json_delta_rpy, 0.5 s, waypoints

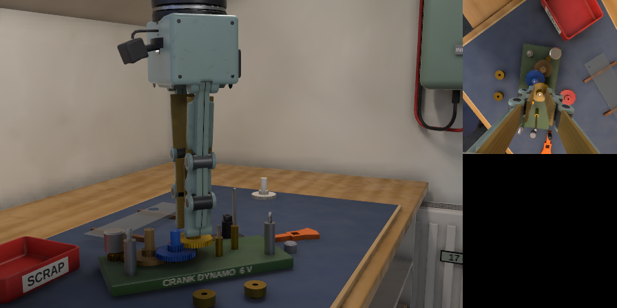R 896 -117 81, 0 0 -100, 75 -66 0, 27. Camera 570 426 259, 44 -88 -16, -89 -45 0

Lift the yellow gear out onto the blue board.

{"arm": {"grip": 0.00}}
